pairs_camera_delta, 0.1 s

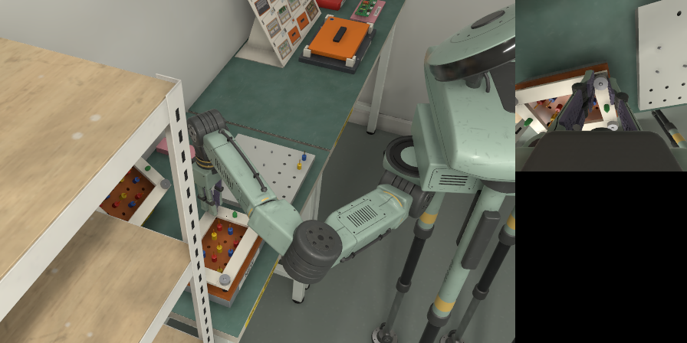R -110 78 1360, 1 71 71, 60 -57 57, 22. Base. Camera 1094, 0 -71 -71

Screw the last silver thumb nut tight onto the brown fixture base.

position x=+0 y=+1 z=+1 rotation rx=+0.1 ry=+19.5 rz=+19.4 grip=-10 | base forward=+0 left=+0 turn_left=+0.0
